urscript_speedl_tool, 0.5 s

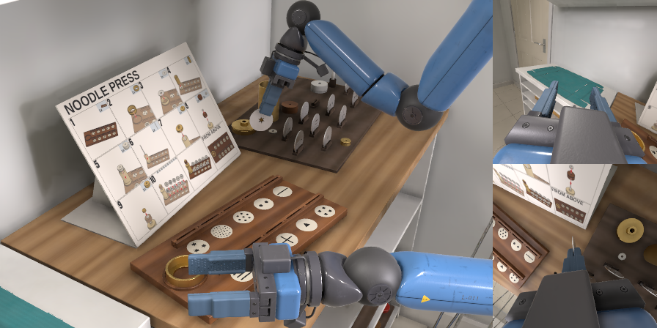R 54 537 1184, -34 93 -15, -16 10 98, 1. L -54 479 524, -100 0 -8, -8 0 100, 63. Base. Camera 670, 1 50 86, 100 -1 0

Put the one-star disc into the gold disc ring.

speedl(in_tool([0.107, -0.234, 0.085, 0.13, 0.27, 0.75]), a=5) # right
rq_move(254) # right
speedl(in_tool([0.000, 0.000, 0.000, 0.00, 0.00, 0.00]), a=5) # left
rq_move(84) # left
set_base([0.000, 0.000, 0.000])
